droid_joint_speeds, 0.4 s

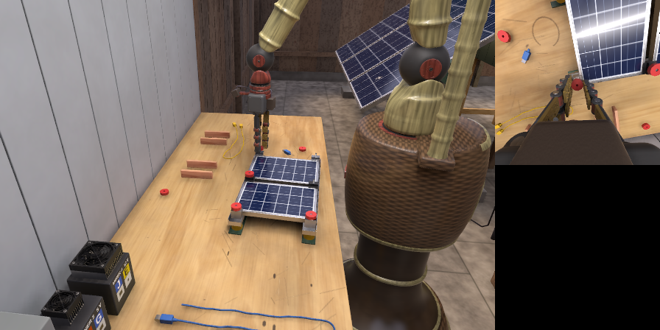R joints -14 6 40 103 0 30 -167, 480 110 89, 0 0 -100, -1 100 0, 24. Torso joints 187. Base. Camera 136 1117 584, 32 -82 -47, -93 -36 -1

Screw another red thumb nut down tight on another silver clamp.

[0.00, 0.00, 0.00, 0.00, 0.00, -0.01, -0.01, 0.89, 0.000, 0.000, 0.000, 0.000]
